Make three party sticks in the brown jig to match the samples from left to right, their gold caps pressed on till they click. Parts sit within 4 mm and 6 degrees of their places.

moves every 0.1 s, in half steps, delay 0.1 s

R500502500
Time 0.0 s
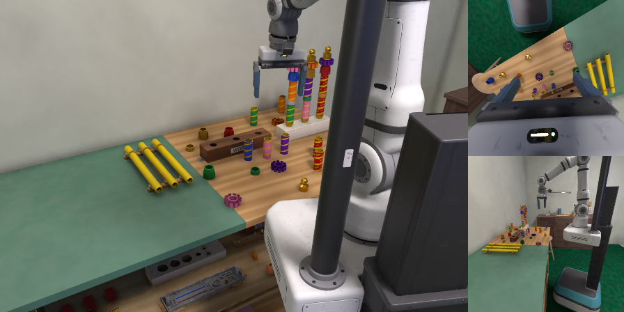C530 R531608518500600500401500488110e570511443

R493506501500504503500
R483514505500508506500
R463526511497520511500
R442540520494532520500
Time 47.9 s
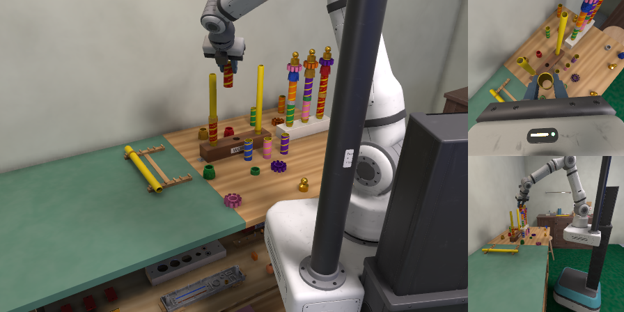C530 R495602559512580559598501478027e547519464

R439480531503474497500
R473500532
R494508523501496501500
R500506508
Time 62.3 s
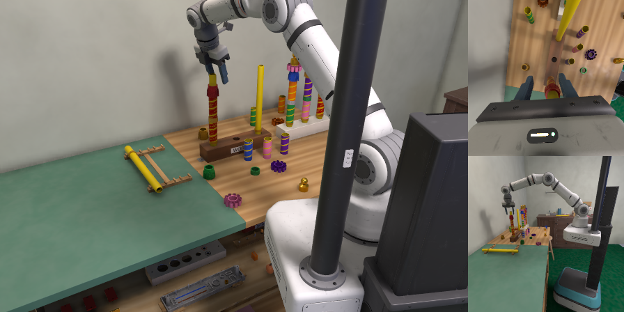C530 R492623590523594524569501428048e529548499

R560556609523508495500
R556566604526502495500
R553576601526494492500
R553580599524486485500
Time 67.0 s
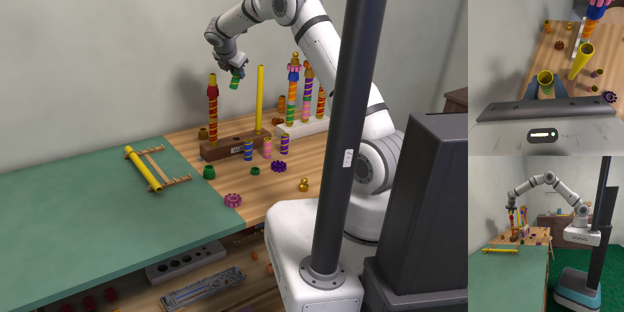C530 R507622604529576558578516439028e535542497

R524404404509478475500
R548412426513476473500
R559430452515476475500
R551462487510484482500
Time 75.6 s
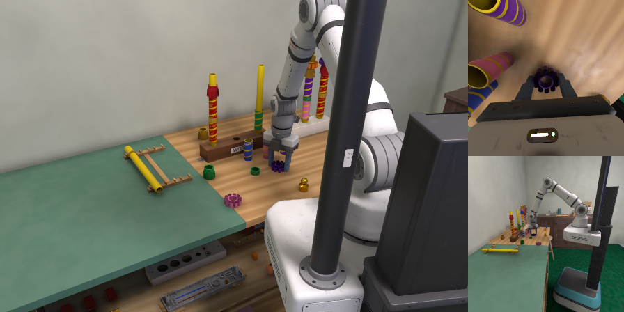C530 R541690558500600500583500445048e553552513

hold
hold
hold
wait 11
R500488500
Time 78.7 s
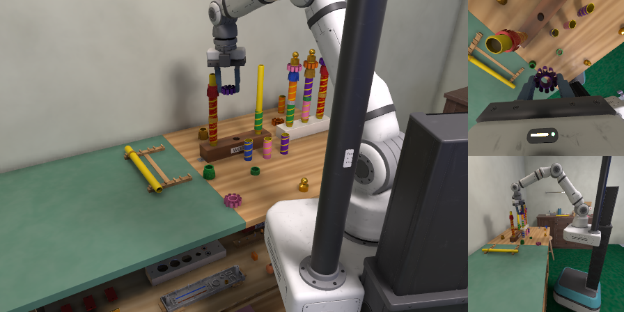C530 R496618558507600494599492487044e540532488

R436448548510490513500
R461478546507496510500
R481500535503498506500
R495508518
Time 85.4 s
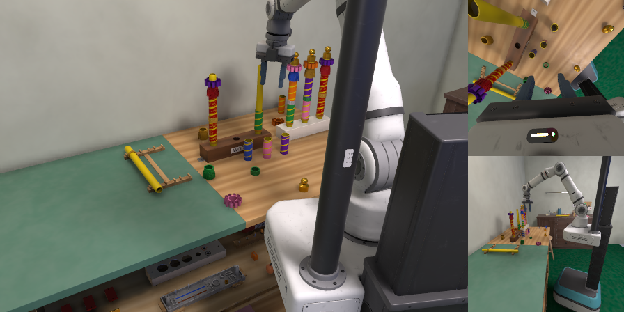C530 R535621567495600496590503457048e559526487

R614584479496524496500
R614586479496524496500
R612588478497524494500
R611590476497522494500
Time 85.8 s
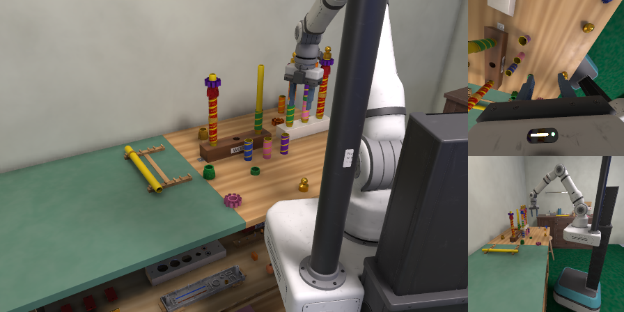C530 R558638562497600493582499443048e567527490

R611588476500520494500
R612588478503520494500
R611588479506524494500
R608590479507526496500
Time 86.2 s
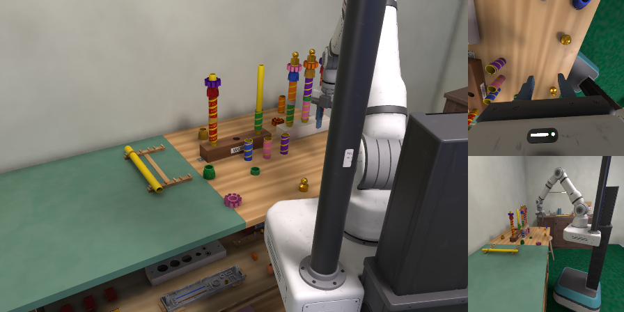C530 R581656558499600494572496431048e576531496

R592588483509524497500
R571582487509520497500
R544564494506512497500
R523544498501506499500
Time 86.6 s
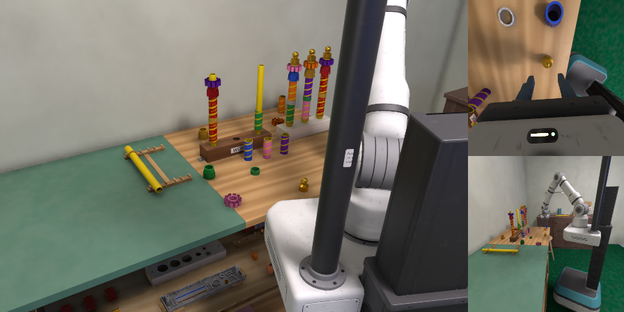C530 R598673554500600499560499420048e587538503

R508522500
R501508501
hold
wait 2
R501524501
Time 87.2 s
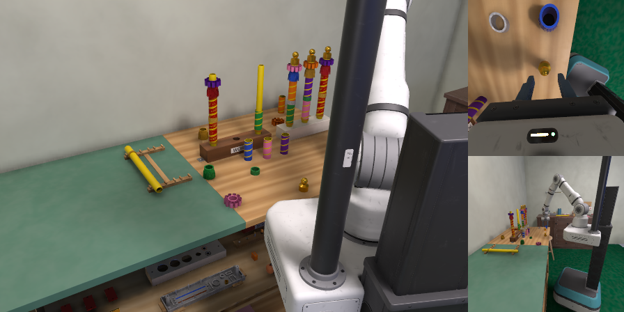C530 R600677554501600500559499419048e589541506

R501546504
R504556507501500501500
R504550507
R506538503
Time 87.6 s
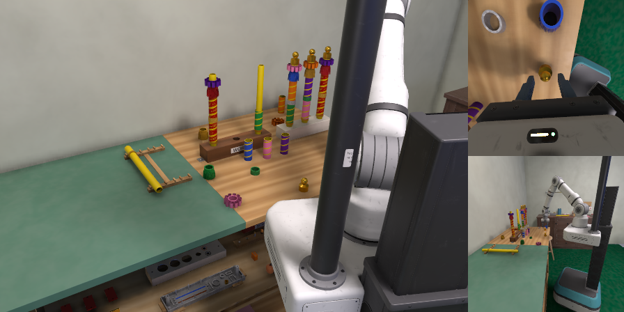C530 R600684555500600500559500420048e590546510

R504528501501500499473
R501516501
R500508500
hold
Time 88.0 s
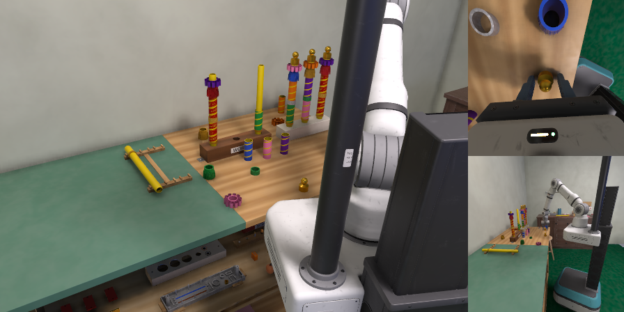C530 R601690556501600501559500419042e591550513

hold
hold
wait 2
R500490500
R499472501
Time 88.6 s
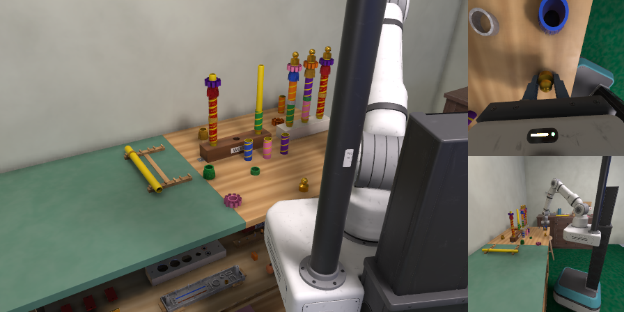C530 R601690556501600501559500420030e591550513

R484446504497494500500
R462426506493488501500
R431416509489480500500
R407418507486474500500
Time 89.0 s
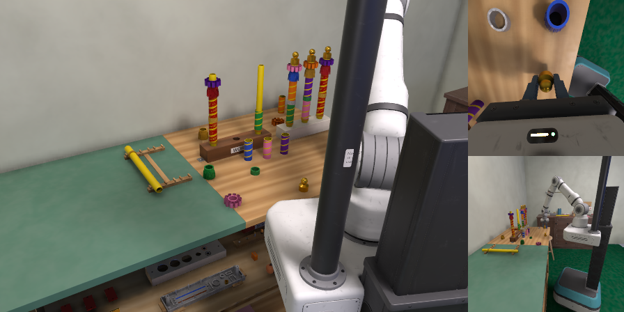C530 R598680557500600499562499422030e588544509

R392422504483472500500
R388424500483472500500
R388426500486476500500
R388426500490482498500
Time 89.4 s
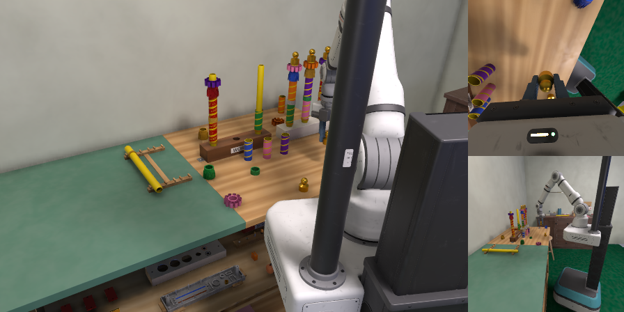C530 R577663558503599488576490435030e575536503

R388428502493486498500
R387428504496488501500
R387428504497486503500
R388428500500484503500
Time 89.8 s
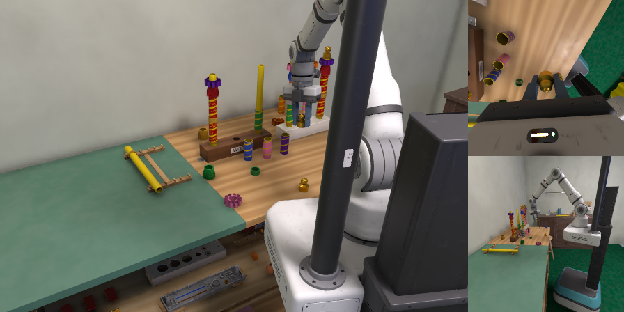C530 R554648558505599484583486445030e563532497

R388428497500480503500
R387426495501480504500
R387428495501478504500
R387428498504478504500
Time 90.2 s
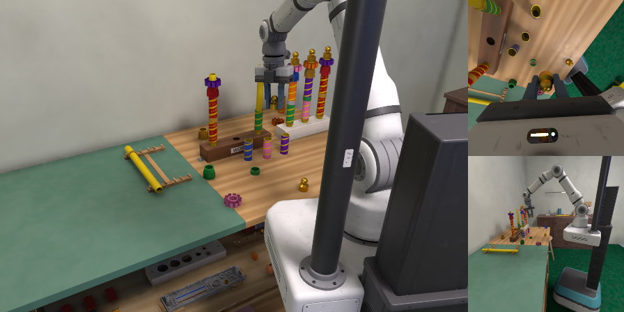C530 R531633558506599485589488457030e554530491

R385430502506480506500
R384434509508482506500
R384440521510486504500
R383448532513488504500
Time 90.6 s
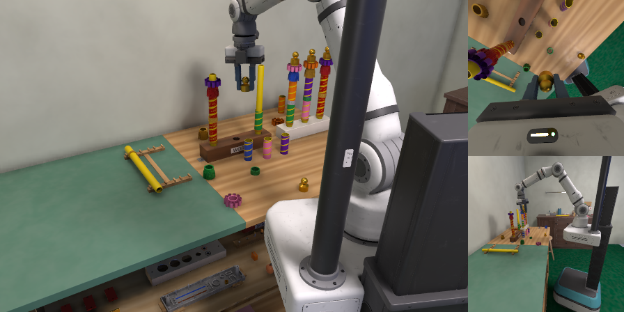C530 R508618559505599489595492469030e546530488

R393462542513490507500
R410478548513494507500
R444496543508498506500
R474508534506498503500
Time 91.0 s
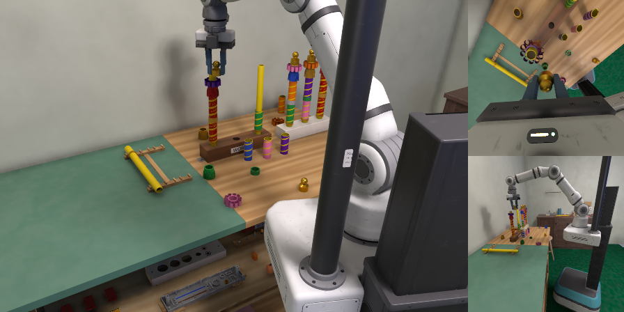C530 R486609567502600498597498476030e536537491

R495510518
R501506507501500501500
hold
hold
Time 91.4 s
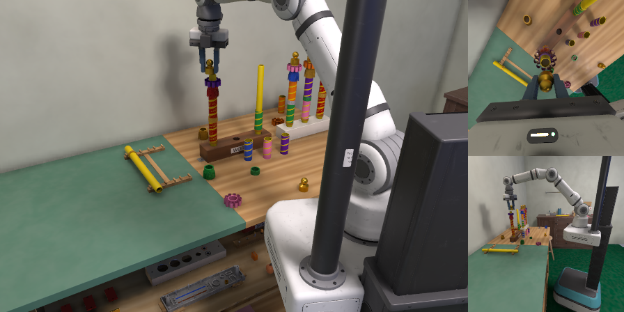C530 R483610571500600500597500477030e534540494

hold
R503502506
R505502514
R507506524
R508508528
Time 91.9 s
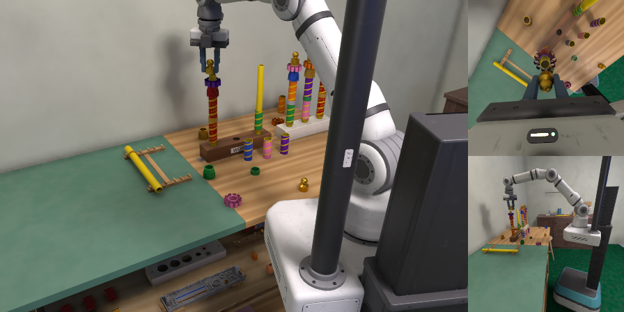C530 R484610572500600500597500476030e534541495

R507506527503500500500
R507504521
R504508510
R501514504
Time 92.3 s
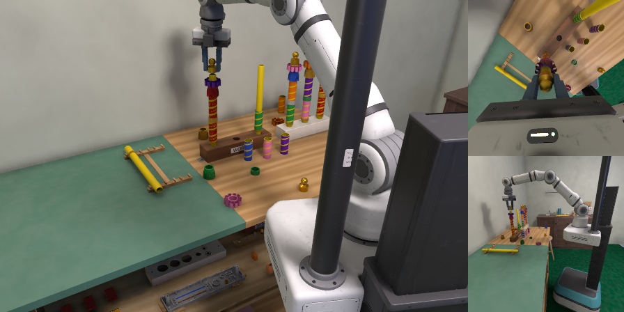C530 R485611578500600501597500476030e534544499

R500516500
R501516499
hold
hold
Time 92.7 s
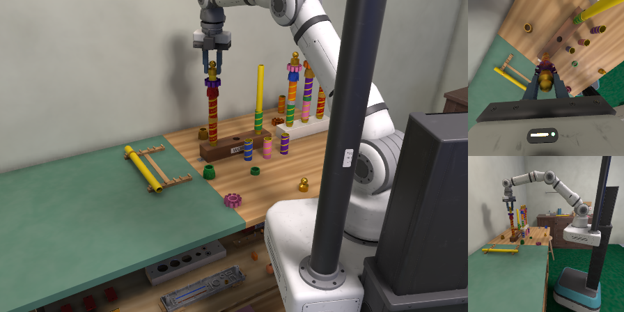C530 R485613578500600502597500476030e534545499

R500502500
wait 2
R500506500
R500512500
R500514500
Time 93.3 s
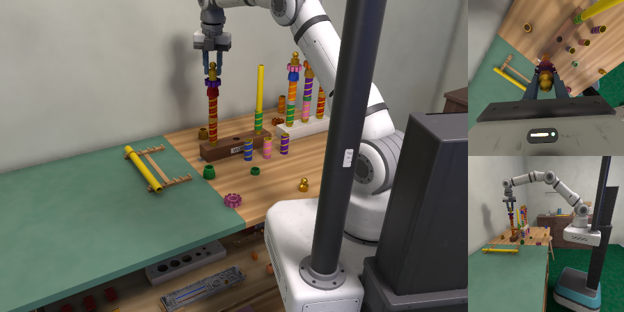C530 R485614578500600502597500476030e534545499

R500514500
R500514497
R500514497
R500510500
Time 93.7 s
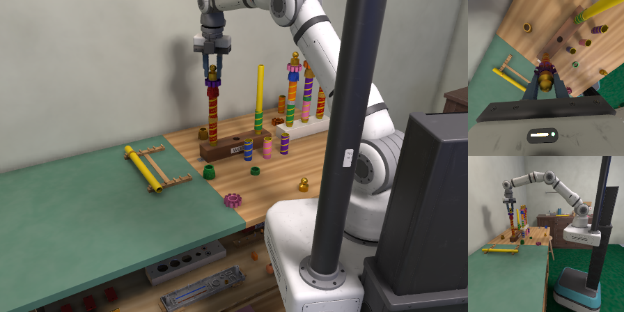C530 R485616578500600502597500476030e534545499

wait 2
R500510500
hold
R500504500
R500498500
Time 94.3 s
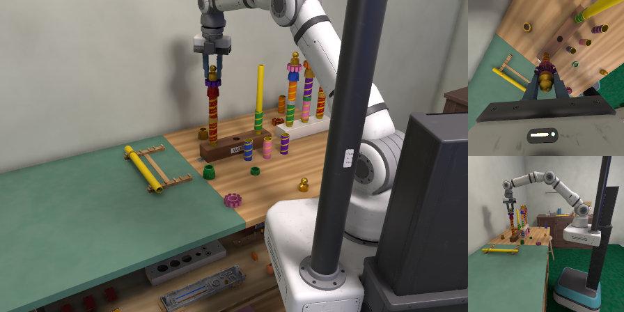C530 R485616578500600502597500476030e534545499

R500494500
R500490500500500500500
hold
hold
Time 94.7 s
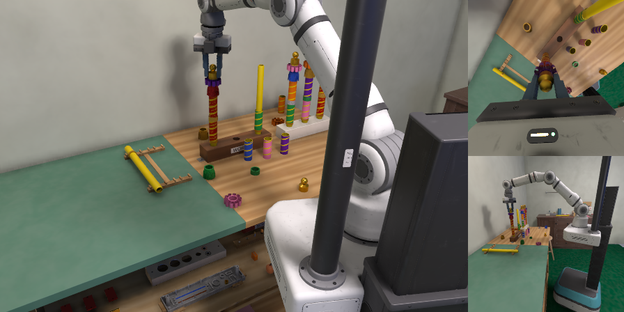C530 R485615578500600501597500476030e534545499

hold
hold
R500506500
R500510500
R500510500
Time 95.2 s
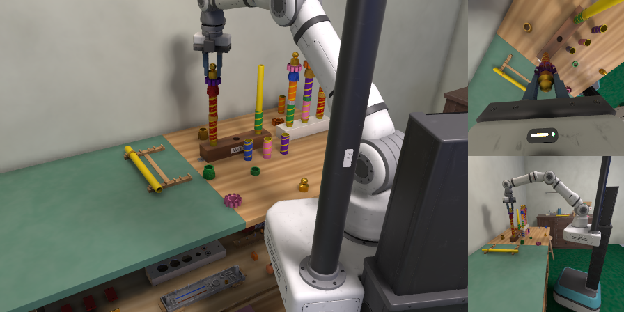C530 R485615578500600501597500476030e534545499

R501506499500500500518
hold
hold
hold
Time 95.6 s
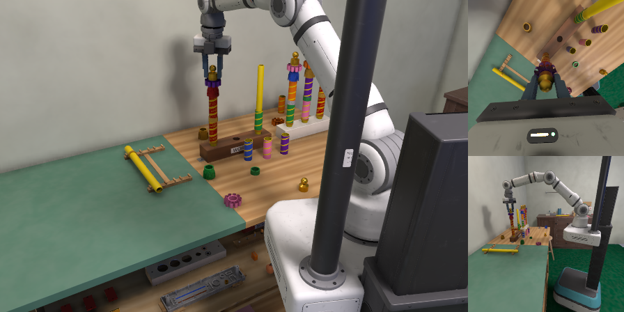C530 R485616578500600501597500476042e534545499

hold
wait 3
R500488500
R500470500
R504438501500502500500
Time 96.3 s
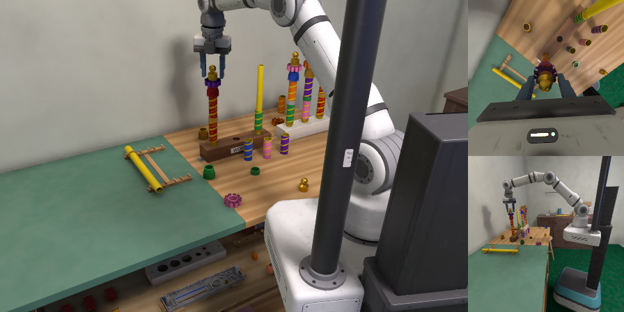C530 R485616578500600501597500476048e534545499

R517418503500508497500
R561432511503524492500
R606468515503542486503
R634510515503552480500
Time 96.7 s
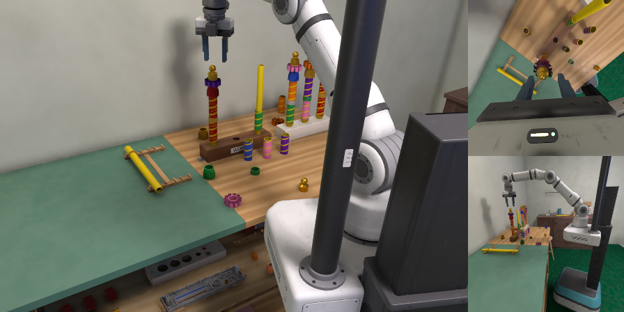C530 R490602579503600502595498469048e536543498

R637536512505552479500
R633558508505550479500
R631568504505546479503
R629576504506542477503
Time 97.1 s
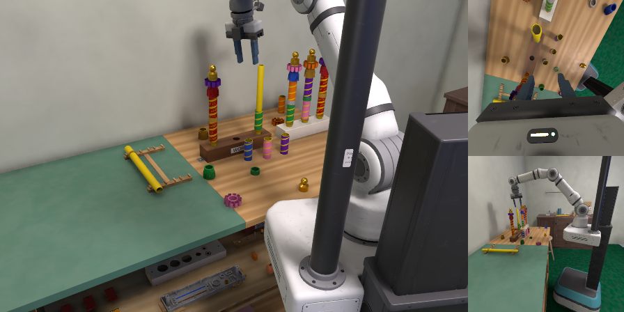C530 R517607581517599501577488438048e545537497

R622582505506538477500
R616588505506534477500
R615592503506532475500
R613592505508530473500
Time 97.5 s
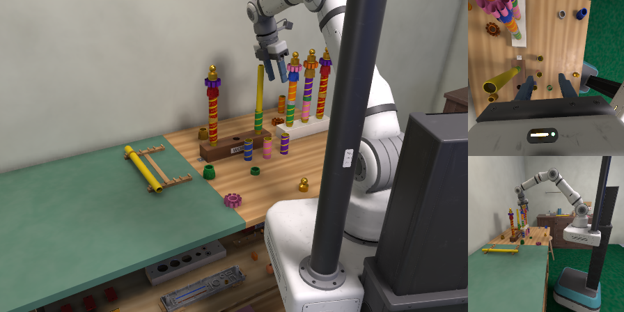C530 R542623582531595498555481418051e552538500

R610592505510526473500
R612592506513524471500
R613592508516522471500
R613590510519520471500
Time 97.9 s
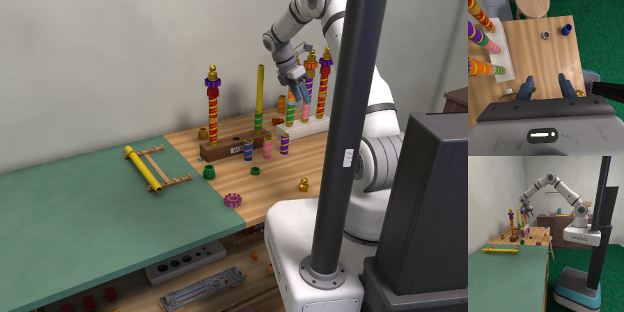C530 R565641583548588496533478408051e556544508

R612590512523518472500
R610590513527516474500
R607590513529512478500
R595588512524508485500
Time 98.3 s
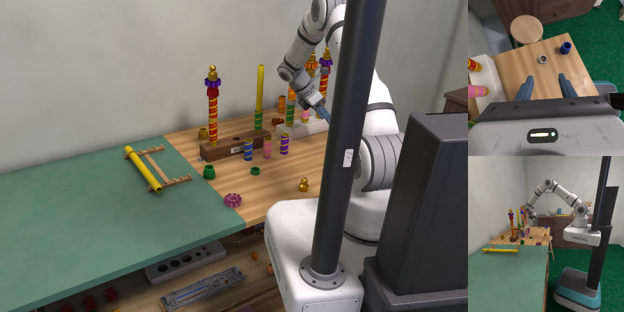C530 R588659585564577501517488402051e561553516

R575580508520506489500
R549562505511504495500
R528540503506502497500
R513520502503500500500
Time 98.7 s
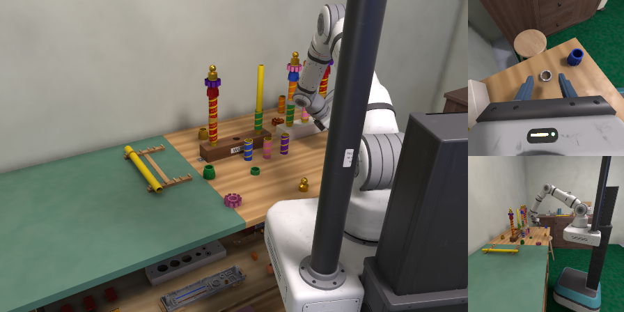C530 R604675587570571507511500401051e567563523

hold
hold
hold
hold
R508518500
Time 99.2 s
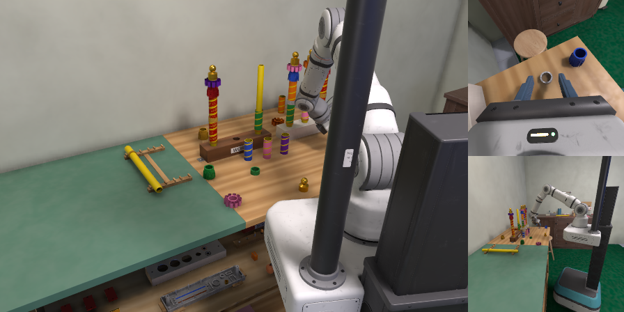C530 R606678587570571508511501401051e568565524

R518534502
R523544503
R520540503
R516532502
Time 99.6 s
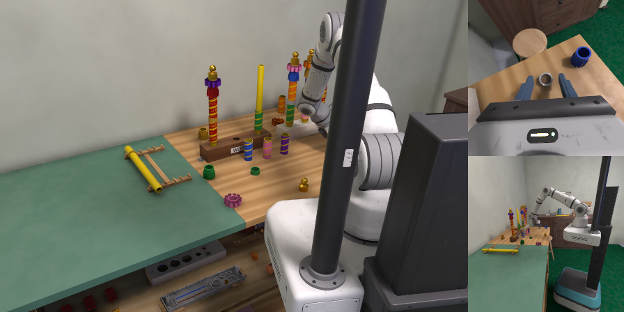C530 R609683587570571508511501401051e570568526

R511524500500498500475
R507514502
R503508500500500500500
hold
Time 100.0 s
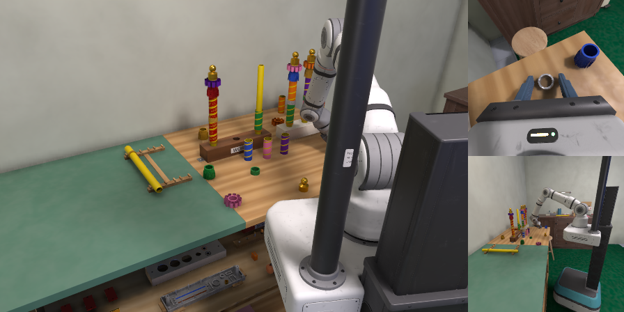C530 R611688588570571509512501401047e571572528

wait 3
R500502500500500500493
hold
hold
R500488500500500500504
R497470500
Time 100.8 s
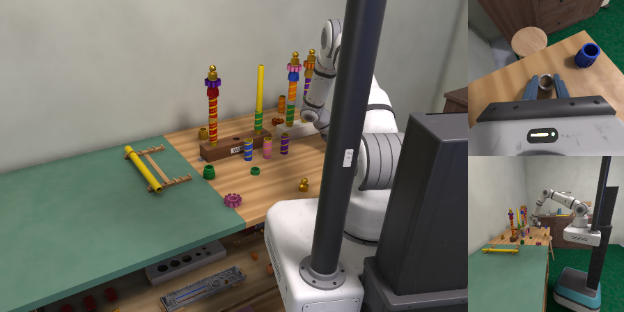C530 R611688588570571508511501401031e571572528

R484442501499494499500
R466420499496488499500
R438408499492478497500
R412406496489472497500
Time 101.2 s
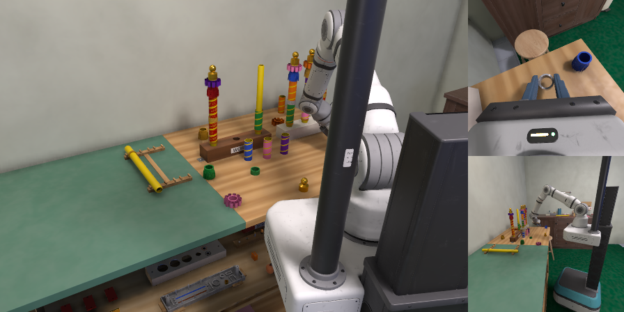C530 R608677588570570511515499401031e569564524

R397410494489468497500
R393412493492468500500
R394414494494470503500
R393414493497472506500
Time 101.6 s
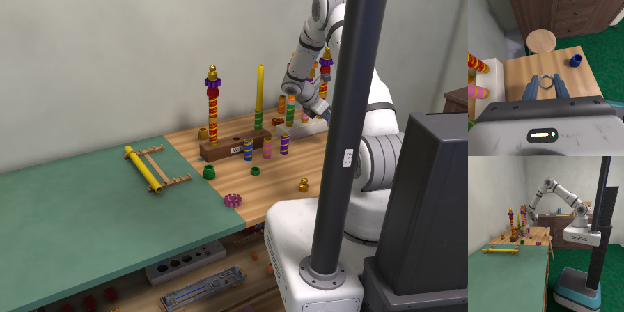C530 R589658587568570521536492407031e559549513

R393414493500472506500
R393414493503472509500
R393414490503470509500
R393412490504466507500
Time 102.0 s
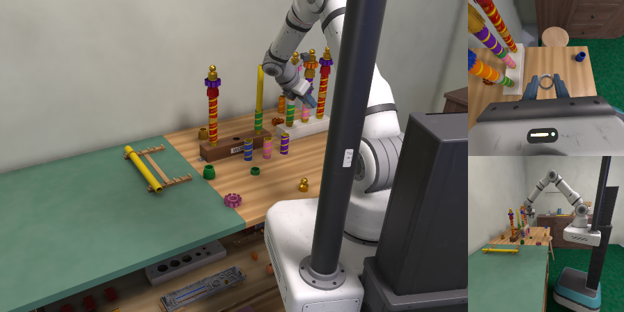C530 R567640586560573533554494416031e553537500

R393412490504462504500
R391412491504460501500
R388414497506456500500
R390416507506456500500
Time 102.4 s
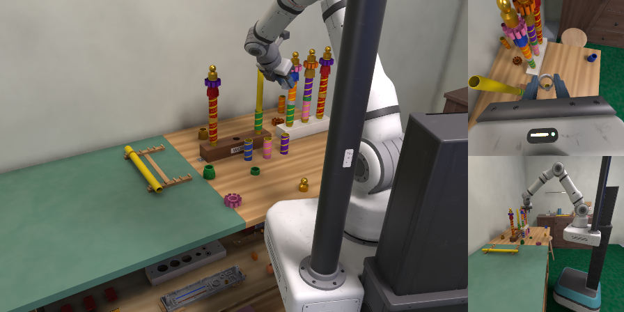C530 R544622584547573549574498433031e550528486

R402432525506460500500
R420452544506466500500
R454480547504478501500
R485500537
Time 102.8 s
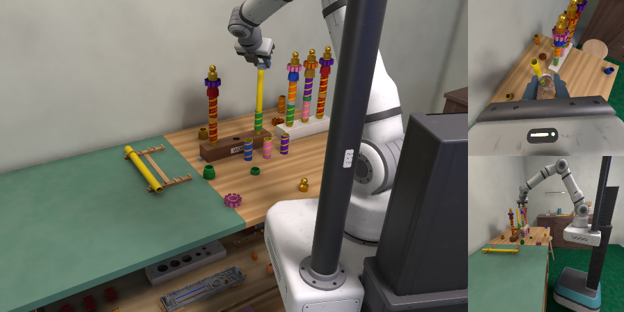C530 R524607588532571563590499456031e548525480

R502508520501498501500
R501506507
hold
hold
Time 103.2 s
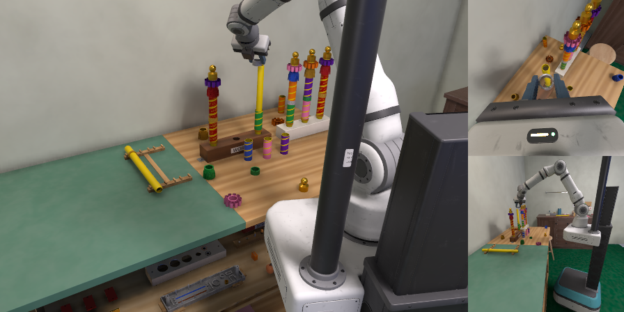C530 R522607593528570565592501460031e547526482

hold
R504504510
R510506521
R516508537
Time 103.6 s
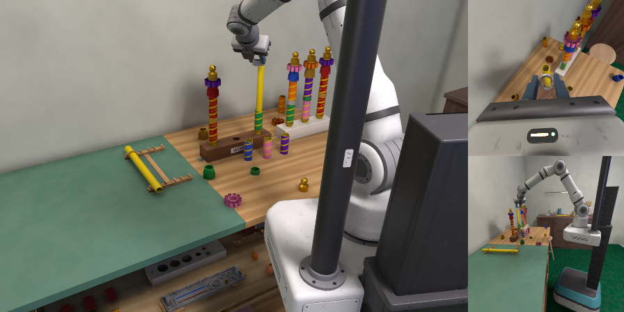C530 R523607594528570565592501460031e547527483

R519510543
R516508540
R512506530
R507508516
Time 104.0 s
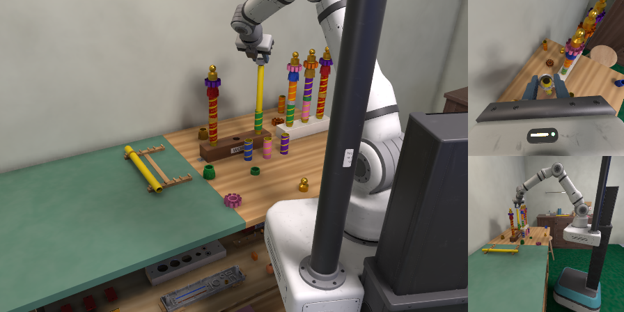C530 R526609602528571565591500460031e547530488

R501512504
R499518499
R499518499
R501514499
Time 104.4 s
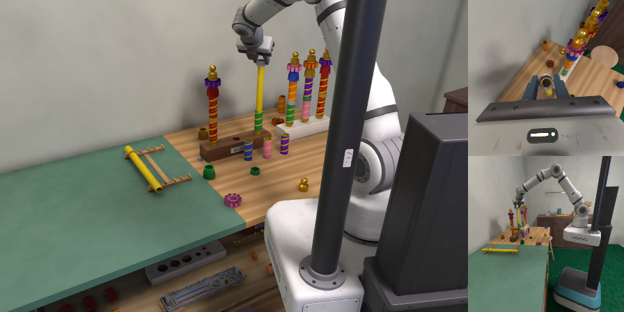C530 R527611603528570565592501460031e547531490

hold
hold
R500500500
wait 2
R500520500
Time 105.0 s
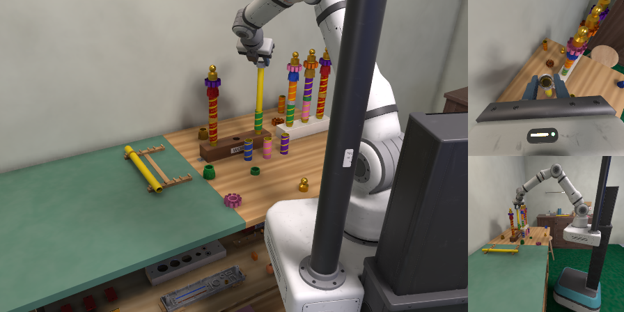C530 R527612603528570565592501460031e547531490

R500542500
R500572500
R500590500
R500598500
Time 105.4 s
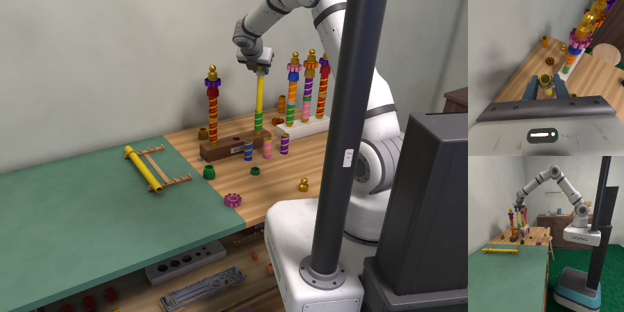C530 R527622603528570565591500460031e546533493

R500598500
R501598499
R501596499
R500580500
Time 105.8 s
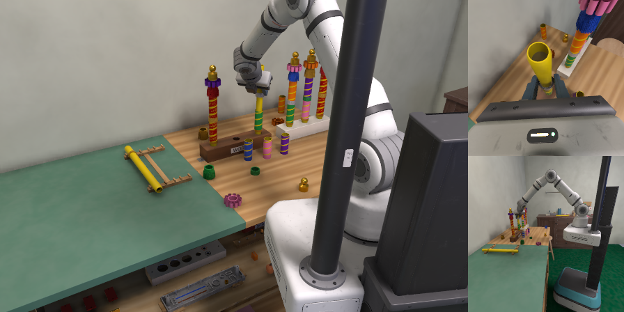C530 R527641604528570565591501460031e542541500

R499558499
R499534499
R500518497500500500519
hold
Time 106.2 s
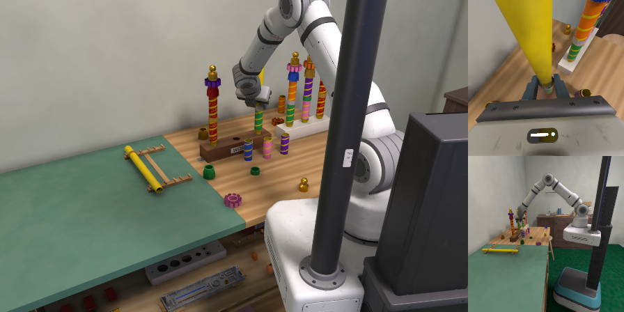C530 R527652604528570565592501460031e540547505

hold
hold
hold
hold
